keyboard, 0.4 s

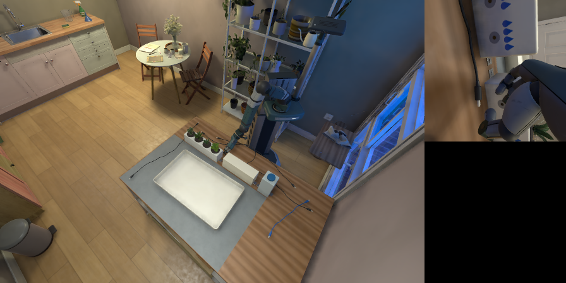R 137 1294 983, -54 82 20, -34 0 -94, 17, tips 17 24 106, 17 70 107, 6 44 74. Base. Camera 2159, 1 77 63, 100 -2 0

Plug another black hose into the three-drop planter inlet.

> a10 f20 s12 l1 x3 thumb 0 4 -1 index 0 -2 -1 middle 0 0 -1
